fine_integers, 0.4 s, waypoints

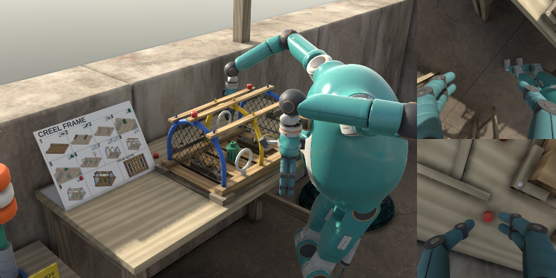R 379 -561 45, 0 0 -100, 31 95 0, 41, tips 0 -30 145, 12 29 146, -12 29 147. L 269 414 265, 0 1 -100, -16 -99 -1, 110, tips 0 65 145, 12 -63 146, -12 -63 147. Base. Camera 491 1551 955, 0 -90 -44, -100 0 0
37913,-56085,4529,-4990,-30963,-62,4115,0,-2971,14537,1151,2857,14644,-1151,2850,14694,26917,41376,26480,-31196,2456,24,11035,0,6467,14543,1152,-6254,14634,-1151,-6302,14655,0,0,0

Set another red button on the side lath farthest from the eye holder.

38146,-56027,1729,-4992,-30971,-67,2819,0,-2260,14536,1151,2201,14644,-1151,2015,14695,26919,41372,26473,-31196,2457,28,11019,0,6515,14583,1151,-6321,14607,-1152,-6335,14648,-2,2,0
